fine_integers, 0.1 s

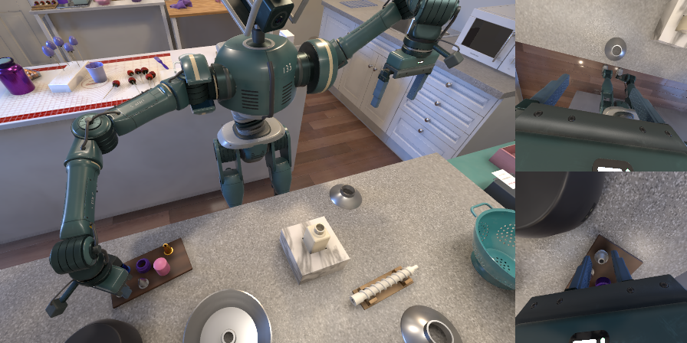R 496 -539 37, 0 0 -100, -58 -82 0, 36. L 367 267 356, 0 0 -100, 0 -100 0, 110. Base. Camera 808 -284 705, -64 24 -73, 34 94 1
49604,-53918,3746,29942,-9477,-16,3598,36692,26683,35592,31416,4,5,11000,0,0,0

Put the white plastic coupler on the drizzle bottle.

49607,-53908,3727,29941,-9480,-19,0,36693,26678,35597,31412,8,4,11000,-3,-15,0
